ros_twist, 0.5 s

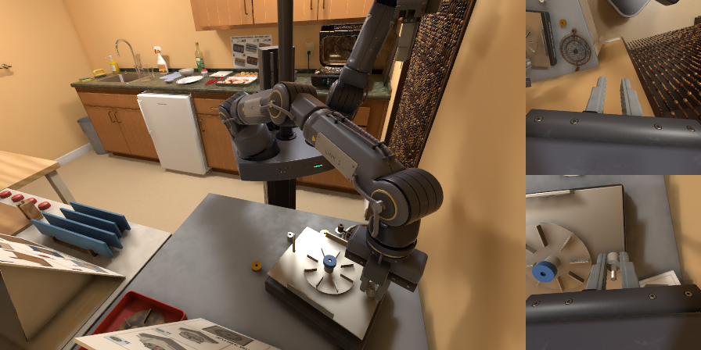R 674 -52 95, 0 0 -100, 79 61 0, 17. L 362 160 442, 0 0 -100, -61 79 0, 20. Base. Camera 884 -286 539, -82 15 -56, 22 97 -6

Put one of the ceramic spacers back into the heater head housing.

right_twist: {linear: {x: 0.000, y: 0.000, z: -0.014}, angular: {x: 0.00, y: 0.01, z: 0.00}}
right_gripper: {position: 0.038}
left_twist: {linear: {x: 0.000, y: 0.000, z: 0.000}, angular: {x: 0.00, y: 0.00, z: 0.00}}
left_gripper: {position: 0.020}
cmd_vel: {linear: {x: 0.000, y: 0.000}, angular: {z: 0.000}}
